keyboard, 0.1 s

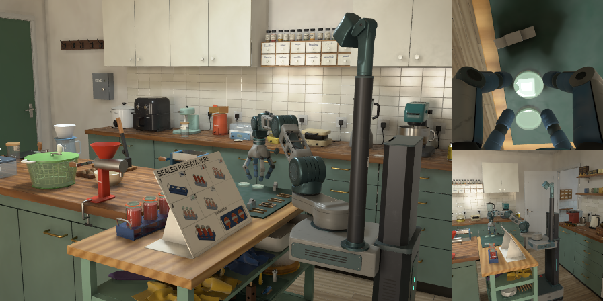R 161 511 2229, 0 100 0, -98 0 -19, 66, tips 0 -43 157, 43 0 158, 0 43 158, -43 0 158. Base. Camera 578, 0 17 99, 100 -1 0

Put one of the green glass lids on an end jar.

> a1 f3
